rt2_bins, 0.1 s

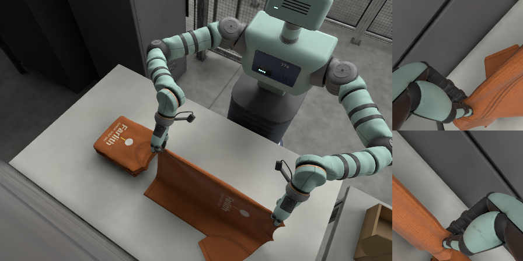R 627 -196 197, 0 0 -100, 100 0 0, 0, tips 12 29 105, 18 41 105, 3 43 106. L 632 236 196, 0 0 -100, -100 0 0, 0, tips 13 -31 105, 18 -43 106, 4 -42 105. Base. Camera 947 128 1028, -46 -27 -85, -52 85 2

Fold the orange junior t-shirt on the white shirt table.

0 127 128 127 128 128 128 255 128 128 128 128 128 128 128 128 128 127 128 127 128 128 128 254 128 128 128 128 128 128 128 128 128 128 128 128
